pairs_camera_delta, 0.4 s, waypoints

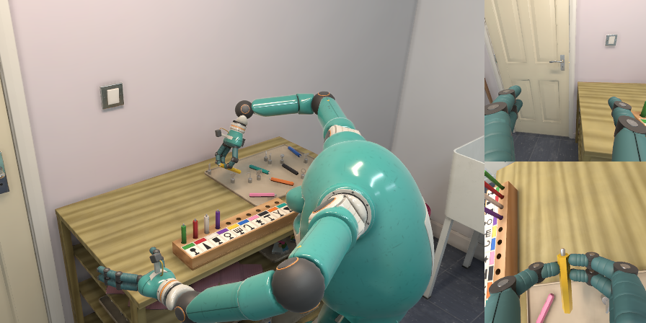R -71 26 1871, -34 94 -1, -53 -18 83, 10, tips 0 -15 129, 12 12 130, -12 12 130. L -276 248 1218, -72 -28 64, 70 -25 68, 126, tips 0 75 145, 12 -74 147, -12 -74 147. Base. Camera 977, 3 -89 -45

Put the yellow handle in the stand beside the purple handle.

R: position x=+8 y=+39 z=-108 rotation rx=-9.7 ry=-26.2 rz=+15.6 grip=-10 thumb thumb_x=+0 thumb_y=+13 thumb_z=-8 index index_x=+0 index_y=-11 index_z=-6 middle middle_x=+0 middle_y=-10 middle_z=-5 | L: position x=-1 y=+0 z=+0 rotation rx=-0.1 ry=+0.3 rz=-0.1 | base forward=+0 left=+0 turn_left=+0.0
